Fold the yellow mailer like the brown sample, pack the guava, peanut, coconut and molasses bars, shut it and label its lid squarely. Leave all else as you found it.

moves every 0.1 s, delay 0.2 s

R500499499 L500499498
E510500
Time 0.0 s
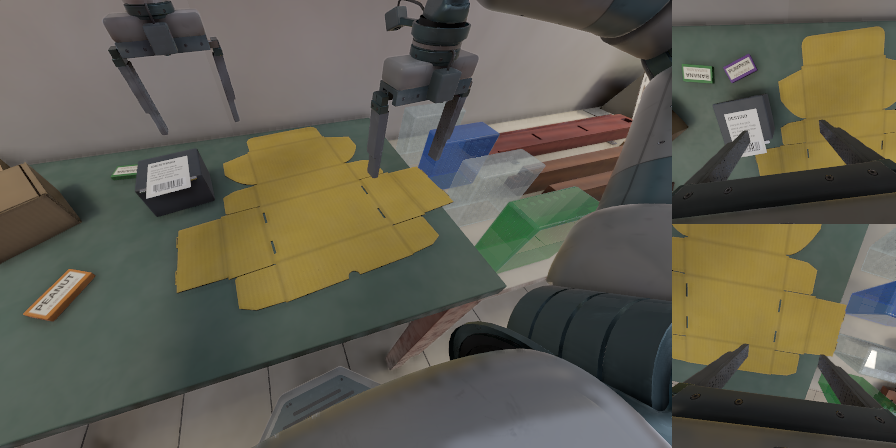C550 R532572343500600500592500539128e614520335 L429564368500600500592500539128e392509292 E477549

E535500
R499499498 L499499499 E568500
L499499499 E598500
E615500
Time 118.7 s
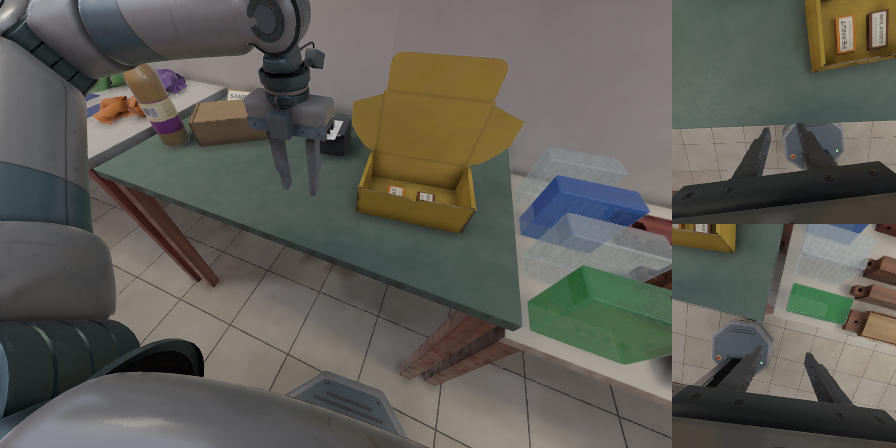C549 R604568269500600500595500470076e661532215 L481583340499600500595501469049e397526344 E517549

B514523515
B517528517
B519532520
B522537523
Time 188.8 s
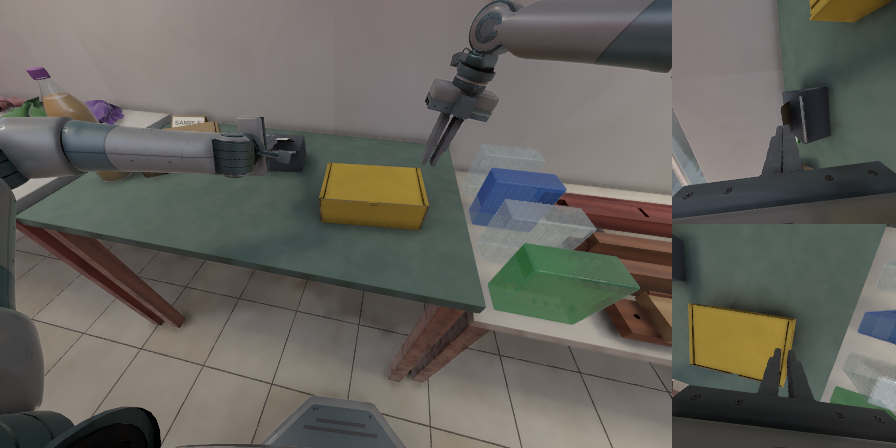C546 R557585380483599502598517488012e615515307 L453584414505534594498594466000e372544321 E506546

hold
hold
hold
hold
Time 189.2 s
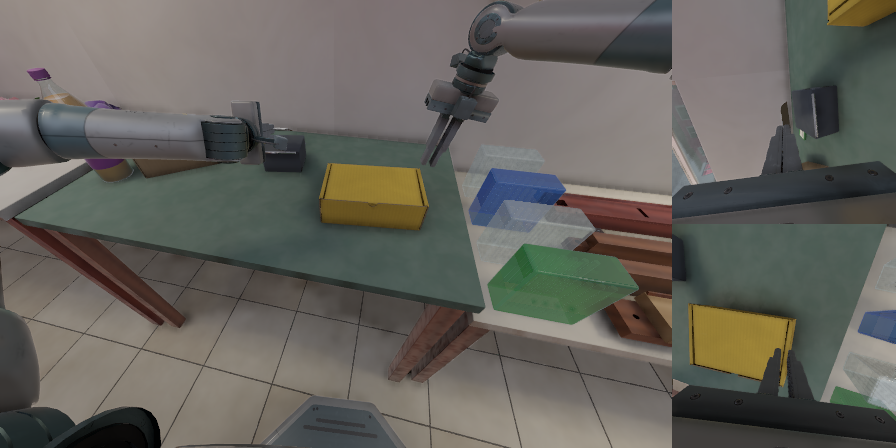C546 R557585380483599502598517488012e615515307 L453577412505535594498594466000e371539319 E506546

L517495489
L534492478500501500500
L551490468e535489524
L558490464500502500500e544488527
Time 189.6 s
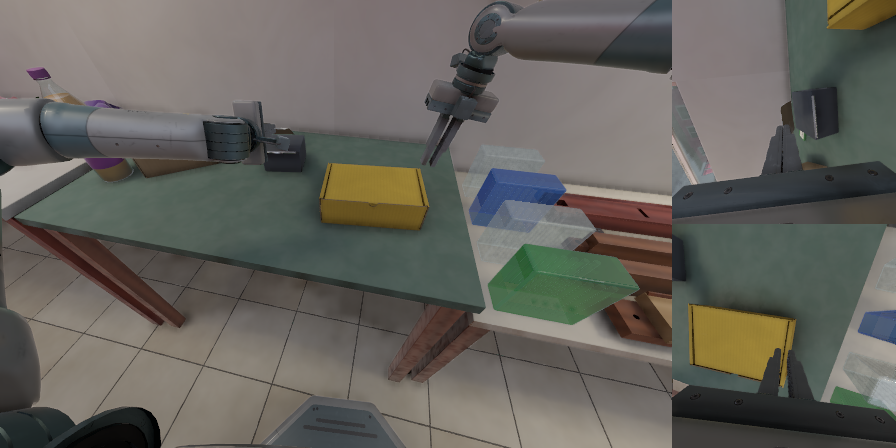C546 R557585380483599502598517488012e615515307 L456576411505534594498594466000e372538320 E506546

L562492462e551487529
L563494461500502500500e556489529
L563496460e562490528
L562498460500502500500e566492525
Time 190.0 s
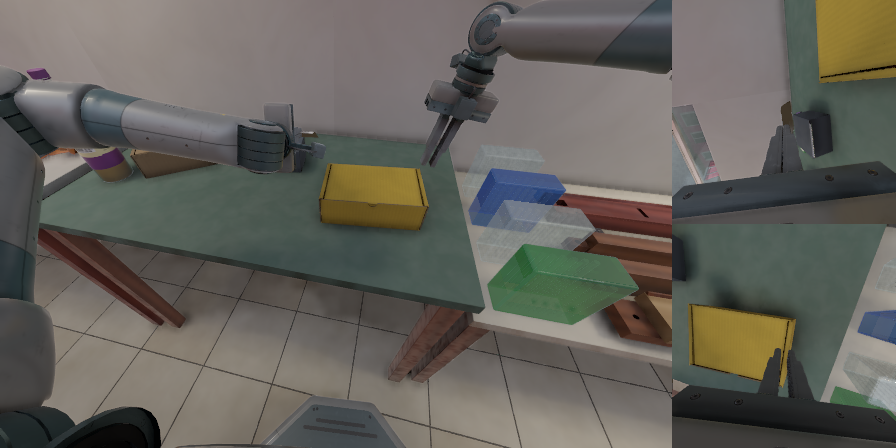C546 R557586380483599502598517488012e615515307 L476573398508535594498594466000e386534328 E506546

L562500460
L562499461500502500500
L562499461
L560501462500502500500e573500510
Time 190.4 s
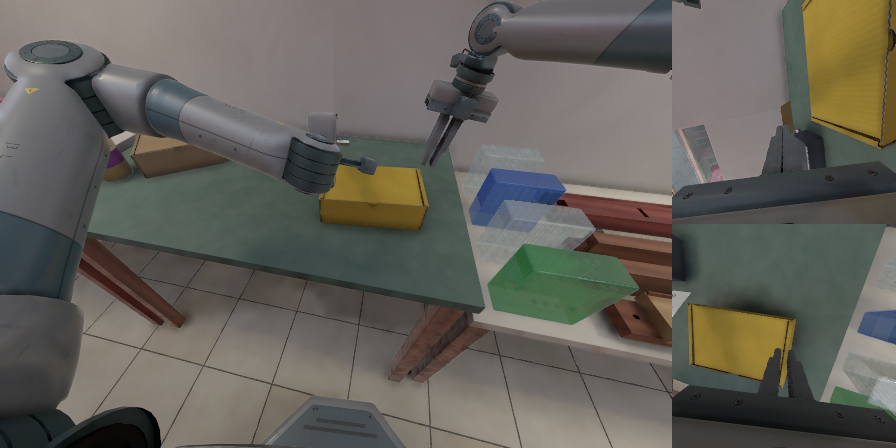C546 R557586380483599502598517488012e615515307 L499573383509534593497594466000e409530338 E506546

L549510469e564500505
L535521479e550498501
L518527490e529503501
L506527497
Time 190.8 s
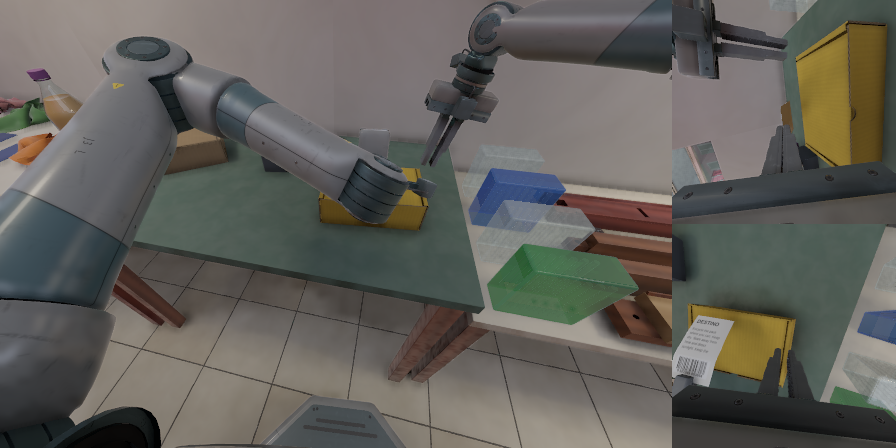C546 R557586380483599502598517488012e614515307 L519575371511534593496594466000e435530342 E506546

L500524499
L498522497
L499519495
R497499500 L499520493
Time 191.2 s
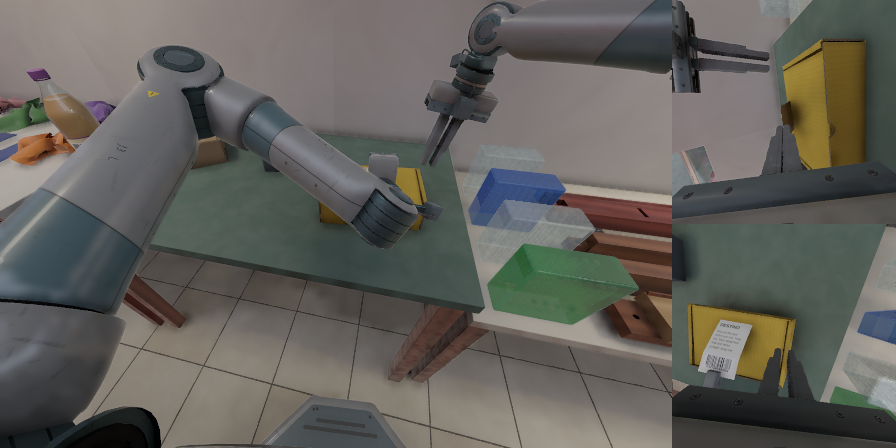C546 R557586380483599502598517488012e614515307 L523584370511534593496594466000e444533342 E506546

R483502506 L499520493
R465506514 L498519494
R446509518e455506529 L497515496
R436511518e448506530 L498509497
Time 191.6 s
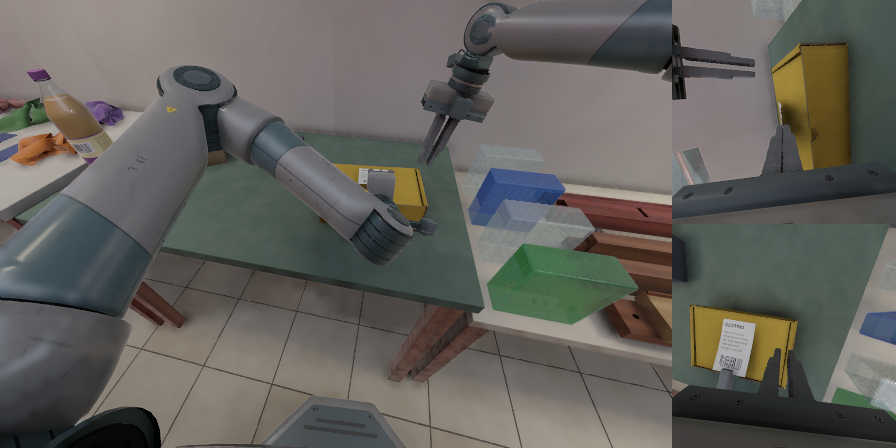C546 R554586382483598502598517488012e613515308 L523593368511534593496594466000e446539344 E506546

R436512513e450507526
R444514508e457510521
R463520503e472513515
R481525501e486514510
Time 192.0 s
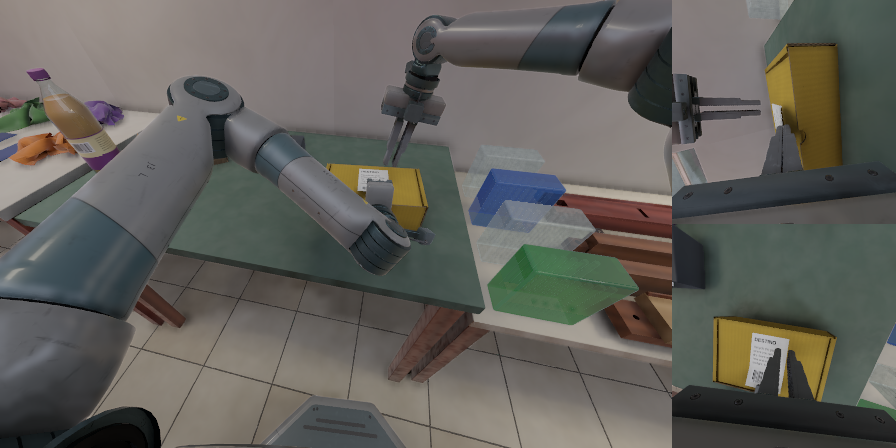C546 R532591388483599502598517488012e597517317 L523596367511535593496594466000e448542344 E506546

R494522500e496514507
R499516499e499511505
hold
R500508499
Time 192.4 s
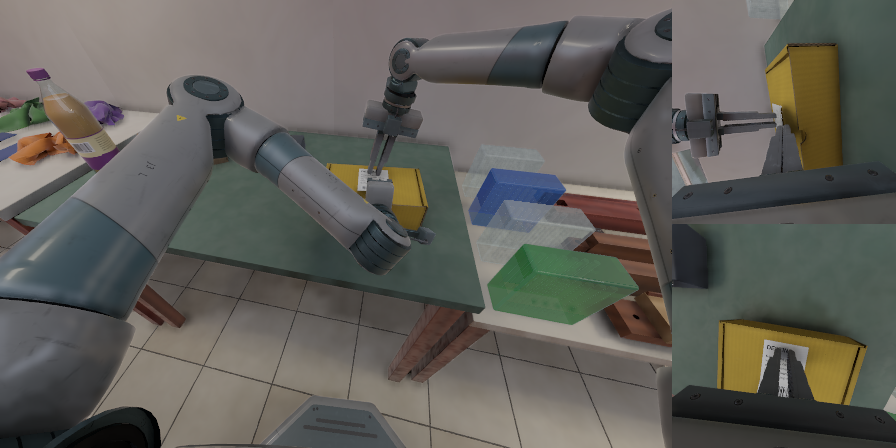C546 R525598389483599502598517488012e590521321 L523596367511534593496594466000e448542344 E506546

hold
hold
L499498499500500500514
L499497498e501495499
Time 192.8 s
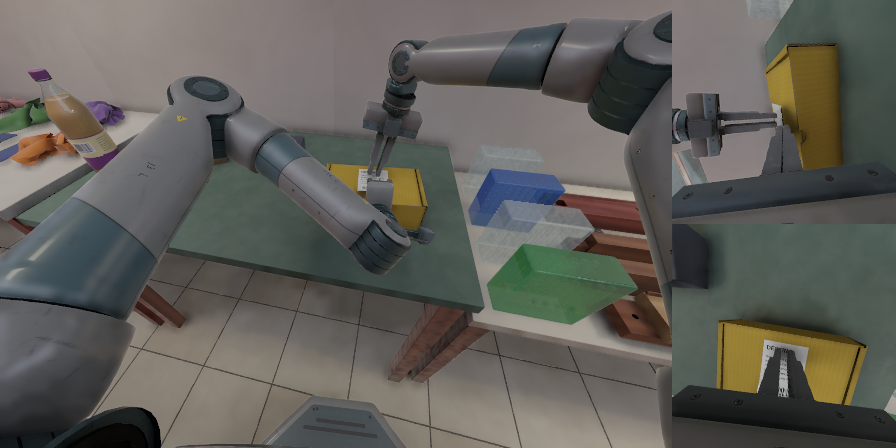C546 R525599389483599503598517488012e590521322 L523596367511534593496594466000e448542344 E506546

L499496493e502491499
L499495488e506487498
L498494482e512482496
L495491480499502500509e509471493
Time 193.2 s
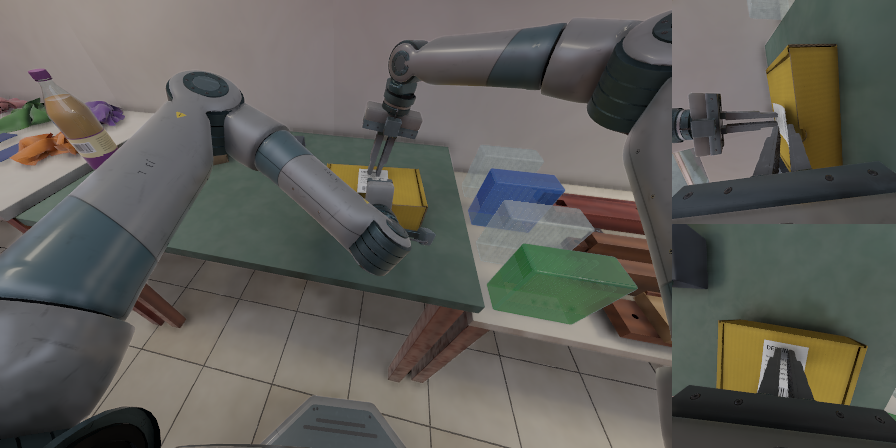C546 R525599390483599503598517488012e590521322 L522595366511534593496594466014e448540344 E506546

L483489486493508503500e477450490
L468486494487516506500e434434483
R499504497 L457483499482521507511e397437475
R499498494 L454483498481523507500e381452466
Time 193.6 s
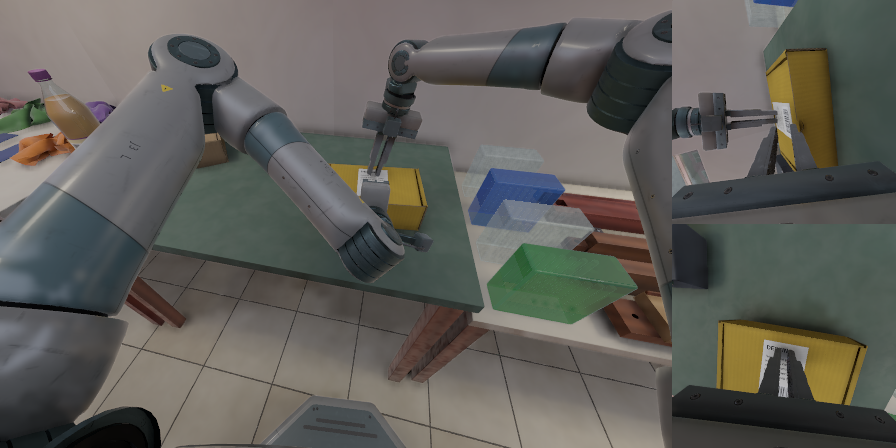C546 R525599390483599503598517488012e589521322 L520593360514536592494593464023e449530342 E506546

R499492490 L456483497481523507506
R498491480 L459483495482522507500
R497495470 L463482494483521506500
R498504470 L474485495488516503500
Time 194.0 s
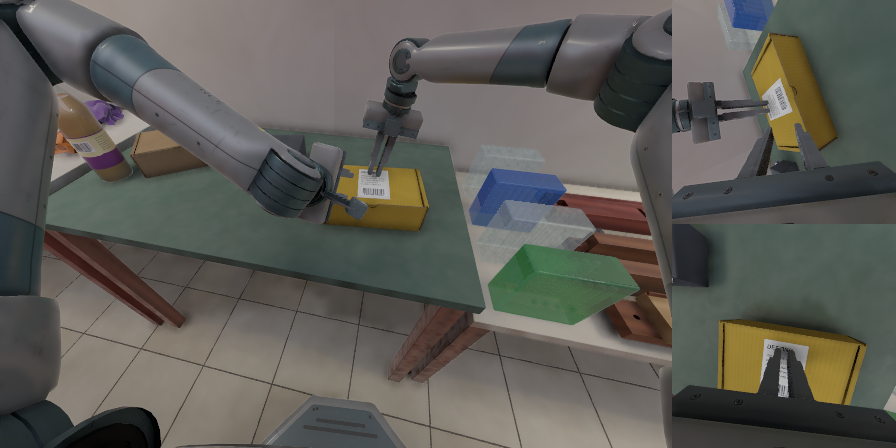C546 R525598387483599502598517488012e591520321 L503587359534560572470580447040e411510330 E506546

R499511482 L488491497
R501512494
R501509499
R501501496
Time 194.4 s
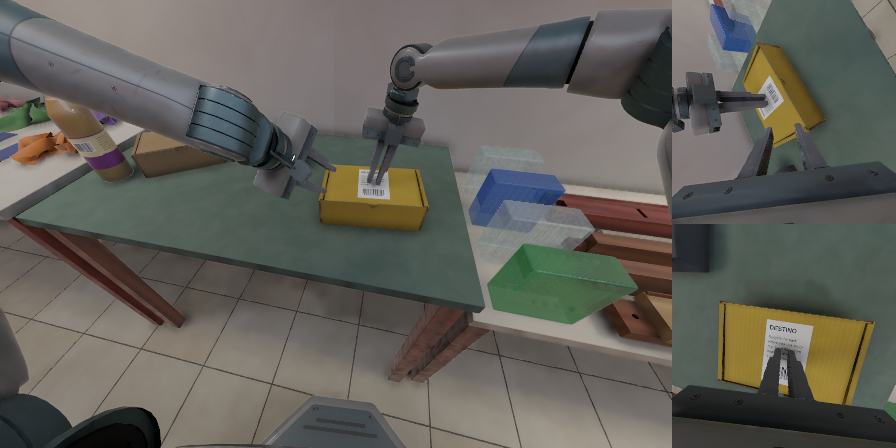C546 R524599379483599503598517488012e596518319 L494582359543570557458571444040e386505316 E506546

R500492491e501494497
R499490480e505489493
R497494469e510489491
R498503470e510494493
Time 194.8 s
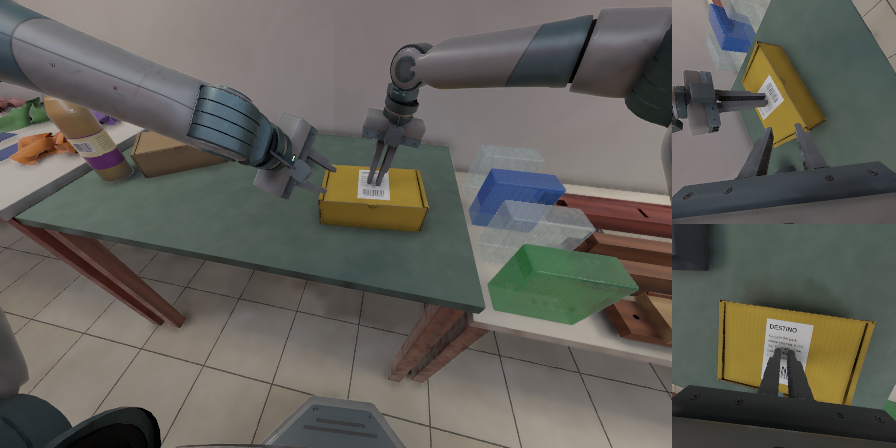C546 R524598377483599502598517488012e596518318 L494583359543571557458571444040e386505316 E506546

R499511481
R500512493
L500500500
R500506499
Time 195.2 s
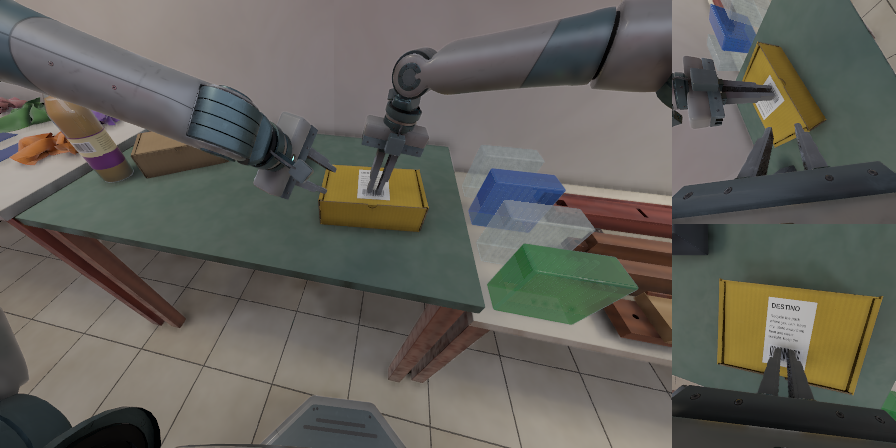C546 R523599369483599503598517488012e600514315 L494582359543570557458571444040e386505316 E506546

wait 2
R500496499
R500484499
R504465497
R513452493500500500510e507479486
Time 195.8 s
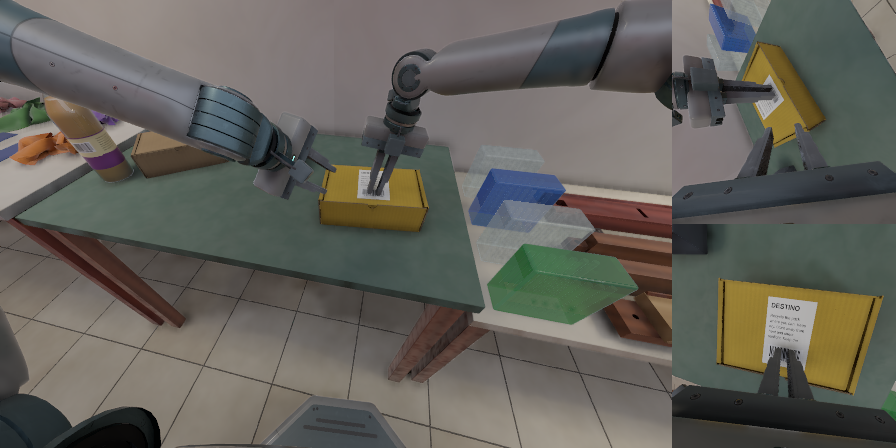C546 R523599369483599502598517488012e600514315 L494582359543570557458571444040e386505316 E506546

R535459483500500498500e522479478
R556474474499500496510e538485470
R572487468499500494500e549493465
R577493466499500494508e551498462
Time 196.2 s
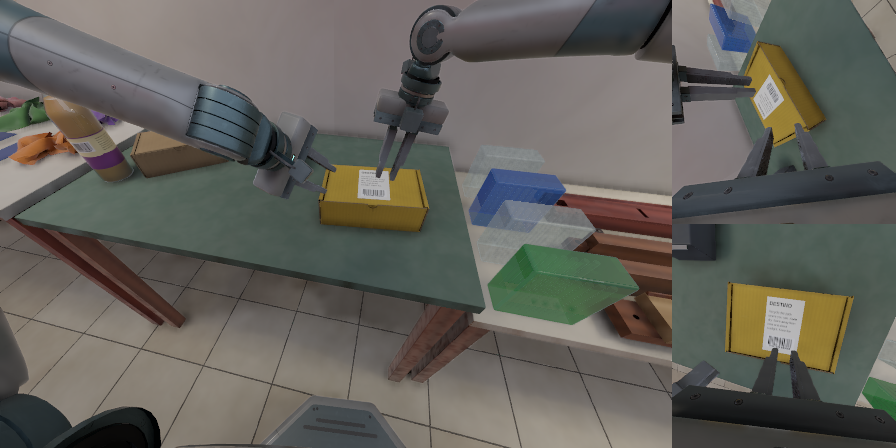C546 R528586366484599503598516488022e604508310 L494582359543570557458571444040e386505316 E506546

R577494465499500493500e550501460
R576494465498500493508e547503458
R573494467498500494500e543505458
R567495469498500494504
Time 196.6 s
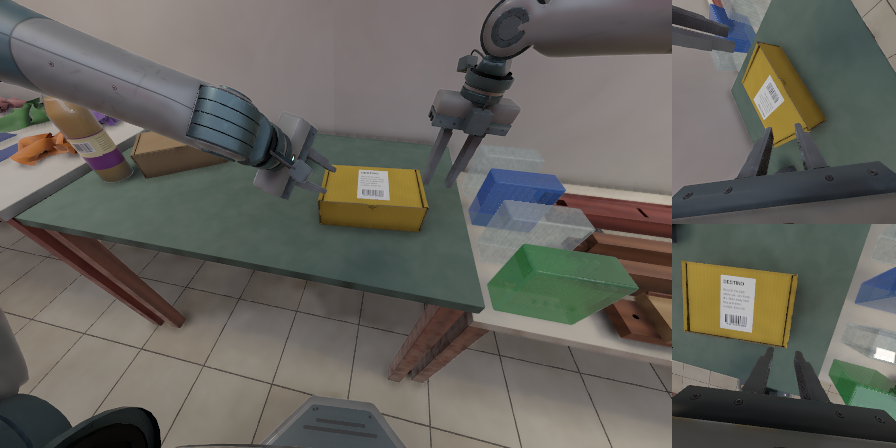C546 R558582353492600502599508488047e622506295 L494582359543570557458571444040e385505316 E506546

R557495474499500495500
R544496480499500495500
R526498488
R511499494
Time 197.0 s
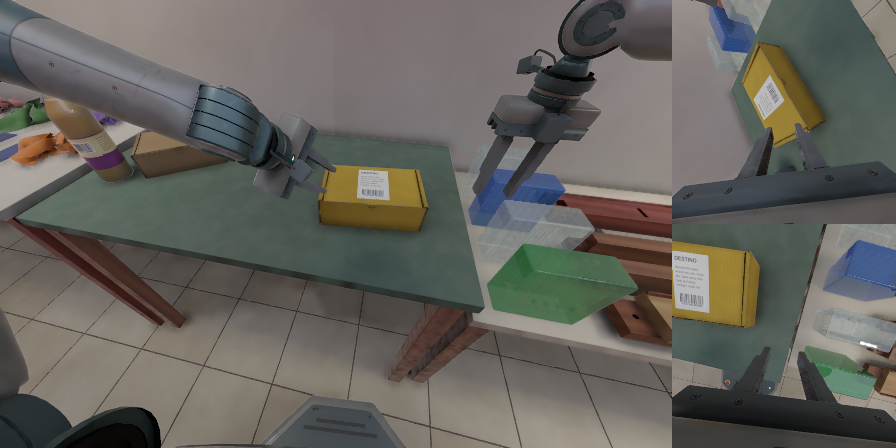C546 R581580343498600501599502488050e637508280 L494582359543570557458571444040e385505316 E506546

hold
hold
hold
hold
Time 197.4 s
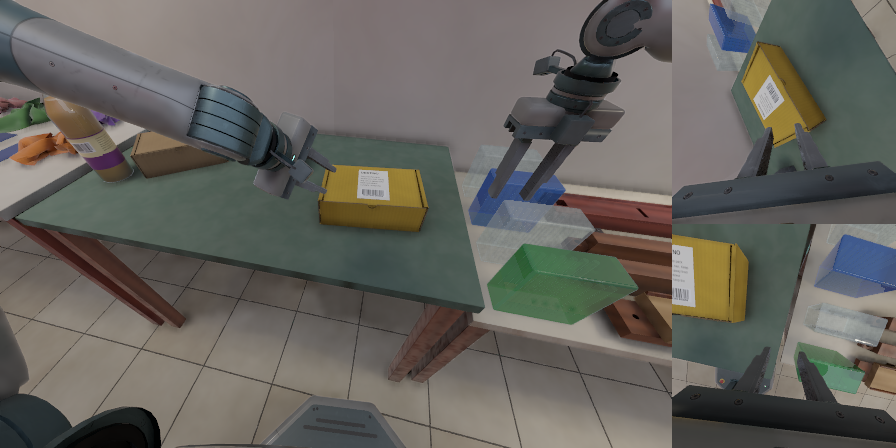C546 R586580341500600500599500488050e641509276 L494582359543570557458571444040e386505316 E506546

hold
hold
hold
hold
